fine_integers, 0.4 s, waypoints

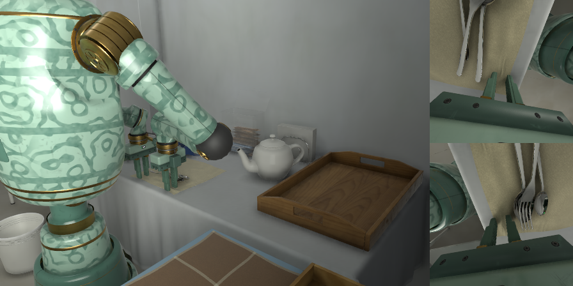R 308 -69 13, 0 1 -100, 100 -1 0, 20. L 309 90 13, 0 0 -100, -100 0 0, 20. Base. Camera -334 -904 495, 68 66 -31, 68 -73 -5
30785,-6914,1314,-22226,-22108,-27,2010,30907,9018,1322,-22178,22227,-17,2008,0,0,0

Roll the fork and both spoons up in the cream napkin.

31024,-6913,1080,-22280,-22056,-26,1129,31180,9083,1190,-22159,22217,-64,1123,25,-4,6
